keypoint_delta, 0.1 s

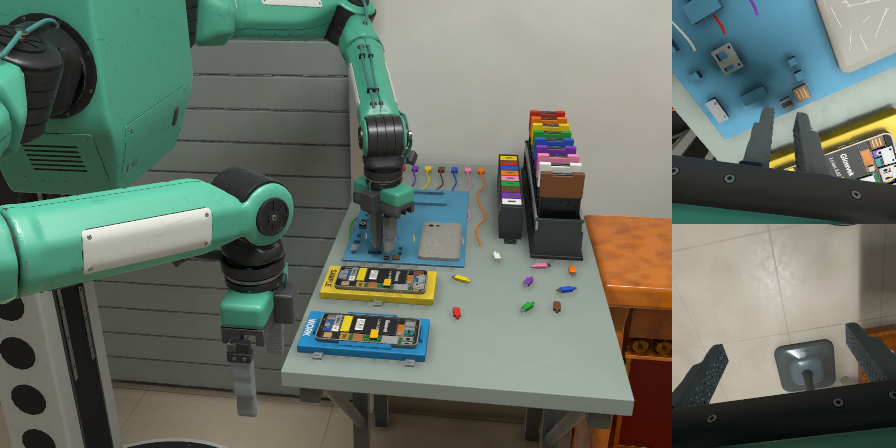R -100 517 733, 0 100 0, 18 0 98, 110. L 71 627 1288, 0 100 1, 69 1 -73, 19. Base. Camera 666, -1 41 91, 100 3 0

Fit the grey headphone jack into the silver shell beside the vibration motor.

R500500500 L500503499500500501499500501 B500500500
